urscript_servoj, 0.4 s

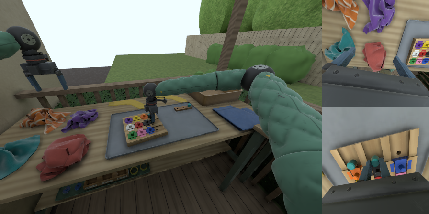R joints 102 33 -106 108 -83 78 -31, 720 -47 861, 0 0 -100, -97 -23 0, 23. L joints 116 63 -98 99 104 -103 36, 739 451 1107, 0 0 -100, 0 -100 0, 110. Torso joints 530. Camera 146 -12 1314, 84 -14 -53, -16 -99 0
servoj([1.7807, 0.5737, -1.8475, 1.8839, -1.4542, 1.3629, -0.5323]) # right
rq_move(201) # right
servoj([2.0247, 1.1018, -1.7146, 1.7256, 1.8119, -1.7952, 0.6363]) # left
rq_move(0) # left
set_torso([0.530])

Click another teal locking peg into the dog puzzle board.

servoj([1.7596, 0.5706, -1.8572, 1.8806, -1.4757, 1.3480, -0.5297]) # right
rq_move(254) # right
servoj([2.0239, 1.1002, -1.7149, 1.7229, 1.8120, -1.7951, 0.6351]) # left
